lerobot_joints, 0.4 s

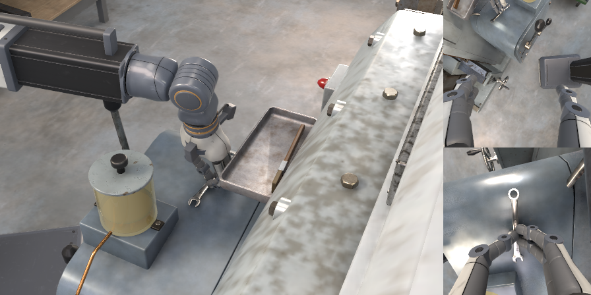R joints 23 88 163 12 -86 20, 615 -358 965, 11 17 -98, 73 -69 -4, 0, tips 0 -6 144, 12 6 146, -12 6 146. L joints -14 116 92 16 -106 12, 519 -11 1219, 9 -29 -95, -99 11 -13, 126, tips 0 75 145, 12 -74 147, -12 -74 147. Torso joints 715. Camera 530 -1096 1693, 11 74 -66, 99 -15 -1
{"right_j1.pos": 23.2, "right_j2.pos": 88.1, "right_j3.pos": 163.4, "right_j4.pos": 11.7, "right_j5.pos": -86.0, "right_j6.pos": 19.7, "right_grip.pos": 0, "right_thumb_x.pos": 0.0, "right_thumb_y.pos": -6.2, "right_thumb_z.pos": 144.3, "right_index_x.pos": 11.5, "right_index_y.pos": 5.6, "right_index_z.pos": 145.8, "right_middle_x.pos": -11.5, "right_middle_y.pos": 5.8, "right_middle_z.pos": 145.6, "left_j1.pos": -13.7, "left_j2.pos": 116.4, "left_j3.pos": 92.2, "left_j4.pos": 16.0, "left_j5.pos": -106.4, "left_j6.pos": 12.1, "left_grip.pos": 100, "left_thumb_x.pos": 0.0, "left_thumb_y.pos": 75.2, "left_thumb_z.pos": 145.4, "left_index_x.pos": 11.5, "left_index_y.pos": -74.1, "left_index_z.pos": 146.5, "left_middle_x.pos": -11.5, "left_middle_y.pos": -74.1, "left_middle_z.pos": 146.5, "t1.pos": 714.8}

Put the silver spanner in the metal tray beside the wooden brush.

{"right_j1.pos": 20.9, "right_j2.pos": 92.2, "right_j3.pos": 145.3, "right_j4.pos": 8.4, "right_j5.pos": -86.8, "right_j6.pos": 20.9, "right_grip.pos": 0, "right_thumb_x.pos": 0.0, "right_thumb_y.pos": 3.9, "right_thumb_z.pos": 139.4, "right_index_x.pos": 11.5, "right_index_y.pos": -2.4, "right_index_z.pos": 142.8, "right_middle_x.pos": -11.5, "right_middle_y.pos": -2.2, "right_middle_z.pos": 142.6, "left_j1.pos": -13.7, "left_j2.pos": 116.4, "left_j3.pos": 92.1, "left_j4.pos": 16.0, "left_j5.pos": -106.4, "left_j6.pos": 12.1, "left_grip.pos": 100, "left_thumb_x.pos": 0.0, "left_thumb_y.pos": 75.2, "left_thumb_z.pos": 145.4, "left_index_x.pos": 11.5, "left_index_y.pos": -74.1, "left_index_z.pos": 146.5, "left_middle_x.pos": -11.5, "left_middle_y.pos": -74.1, "left_middle_z.pos": 146.5, "t1.pos": 715.0}
